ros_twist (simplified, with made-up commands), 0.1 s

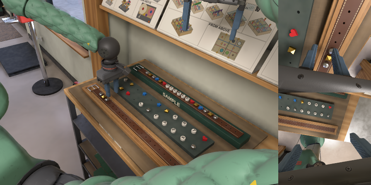R 508 -388 460, 0 0 -100, 0 -100 0, 110. L 594 -14 76, 0 -1 -100, -95 31 0, 33. Camera -80 -501 683, 71 37 -59, 47 -88 1

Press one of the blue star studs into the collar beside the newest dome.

right_twist: {linear: {x: 0.001, y: 0.001, z: 0.000}, angular: {x: 0.00, y: 0.00, z: 0.00}}
right_gripper: {position: 0.110}
left_twist: {linear: {x: 0.138, y: -0.137, z: 0.002}, angular: {x: 0.01, y: 0.01, z: 0.37}}
left_gripper: {position: 0.033}
